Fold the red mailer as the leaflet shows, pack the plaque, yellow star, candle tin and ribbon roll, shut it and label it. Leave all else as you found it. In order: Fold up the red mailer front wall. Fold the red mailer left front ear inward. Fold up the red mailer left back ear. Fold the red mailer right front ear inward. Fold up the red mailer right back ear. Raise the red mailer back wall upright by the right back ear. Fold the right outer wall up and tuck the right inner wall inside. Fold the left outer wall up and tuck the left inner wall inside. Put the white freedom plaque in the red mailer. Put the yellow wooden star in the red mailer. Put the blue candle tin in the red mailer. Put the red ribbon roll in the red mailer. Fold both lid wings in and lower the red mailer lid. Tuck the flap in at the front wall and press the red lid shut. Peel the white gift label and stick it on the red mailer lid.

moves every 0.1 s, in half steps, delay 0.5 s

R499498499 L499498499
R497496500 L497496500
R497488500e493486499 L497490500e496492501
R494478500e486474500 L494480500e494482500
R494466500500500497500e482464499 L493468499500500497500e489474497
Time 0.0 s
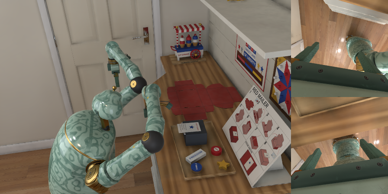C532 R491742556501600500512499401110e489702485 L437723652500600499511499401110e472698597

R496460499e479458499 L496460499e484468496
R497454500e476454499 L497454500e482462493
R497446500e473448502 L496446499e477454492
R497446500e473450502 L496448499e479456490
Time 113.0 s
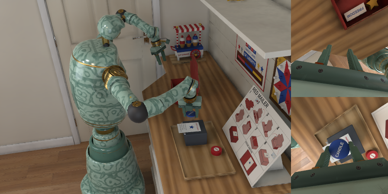C532 R537734571507597523596500473050e475684513 L509725715524597493439509421045e445656767

R475500622504546503500
R479500622502544502500
R490498622502542502500
R502498622502542500500
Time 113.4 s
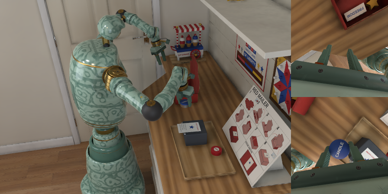C532 R533734598514597519582499442050e490689521 L509725715523597493439509421045e445656767

R518498623502538500500
R531498620502534500500
R542498616502530500500
R548498613502528500500e512500622
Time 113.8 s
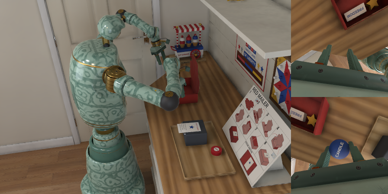C532 R528734624520597513559499419050e510691542 L509725715524597493439509421045e445656767

R550498613504526501500
R552502613504526501500
R553514611502528500500
R547532600502526498500
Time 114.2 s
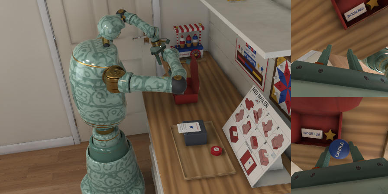C532 R533734650523597507535499406050e522687570 L509725715524597493439509421045e445656767

R529566562502516498500
R514596523
R506608501
R503602496
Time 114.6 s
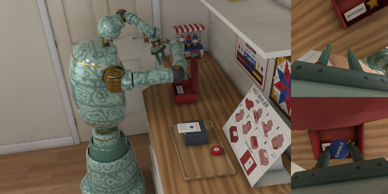C532 R544734674523597503516499401050e523686597 L509725715524597493439509421045e445656767

R501578496
R501554496
R501534496
R501522496500500500510
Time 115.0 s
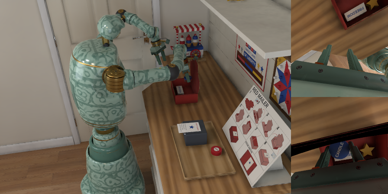C532 R549750686525597501506499400050e517693615 L509725715524597493439509421045e445656767

R500510498
hold
hold
hold
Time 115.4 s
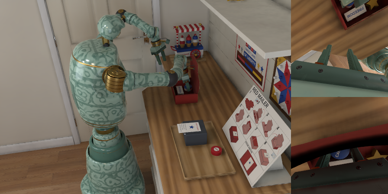C532 R549765686524597501506500400050e515702616 L509725715524597493439509421045e445656767

hold
R498456500
R498410500
R498384500500502500500
R498378498500504500500
R498378500500504500500
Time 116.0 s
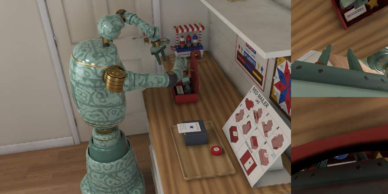C532 R550767685524597501507500400060e515704616 L509725715524597493439509421045e445656767

R498376500500506502500
R498374500
R499376496500504500500
R499382484500506500500
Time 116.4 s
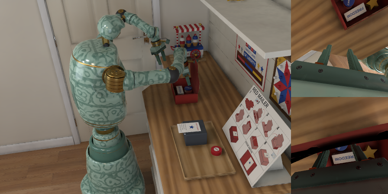C532 R549748686525597501505500400060e517696615 L509725715524597493439509421045e445656767

R501390464500506500500
R506414432500506500500
R510442402500506500514
R512472382500506500500
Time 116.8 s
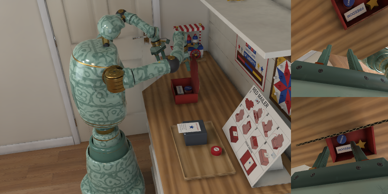C532 R549722685524597501502500400060e518681616 L509725715524597493439509421045e445656767

R511490376498506500500
R511500376498506502500
R511502376498506502500
R511502374e492512389
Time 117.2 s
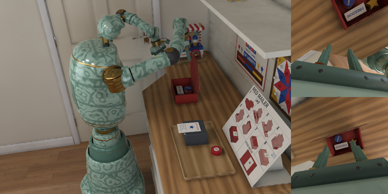C532 R550701675525597500497500400060e518667610 L509725715524597492439509421045e445656767

R511502374500504502500e486520392
R511502374500506500500
R511502374498506500500
R511502376498506502500
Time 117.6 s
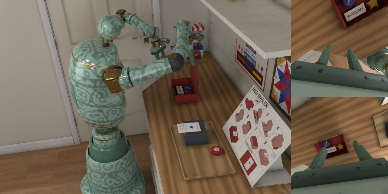C532 R553699649525597499493500400074e521664585 L509725715524597492439509421045e445656767

R511504374498506502500
R511504374498506500500
R511506376498506500500e453526424
R510516380e452536430
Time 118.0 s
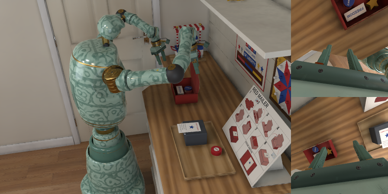C532 R555699623525597498490501401074e518667562 L509725715524597492439509421045e444656767

R510530382500504500500
R511548388500504500500
R511562394498504500500
R510574404498504500500
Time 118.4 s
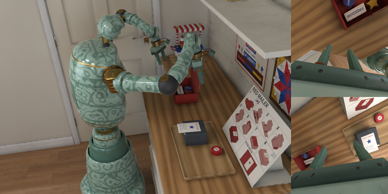C532 R558699597525597497486500401074e509670543 L509725715524597492439509421045e445656767

R509578410
R509580408498502498500
R509580410498502498500
R509582410
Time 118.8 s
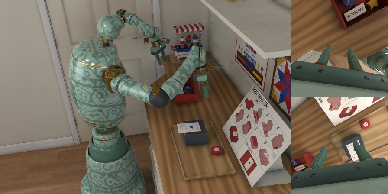C532 R560707572524597497483501401074e499678529 L509725715524597492439509421045e445656767

R508578414500502500500
R507562430
R505542452498502498500
R502522476
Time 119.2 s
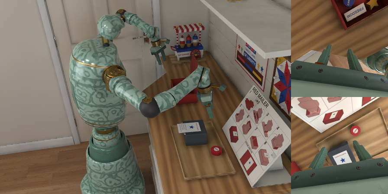C532 R562724552524597495482500402074e488683520 L509725715524597492439509421045e445656767

hold
hold
R498498502
R498504502
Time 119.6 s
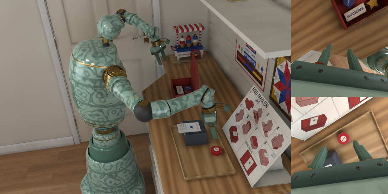C532 R564740536523597495481500402074e482686516 L509725715524597493439509421045e445656767

R502538498
R507572497502500500500
R507580497
R503570496
R500558498
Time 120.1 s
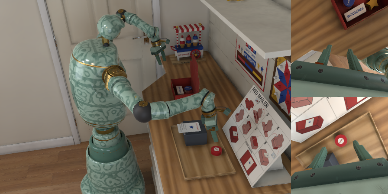C532 R564741534524597495480499402074e481686516 L509725715524597493439509421045e445656767

R500548500
R500536500
R500524500
R498510500
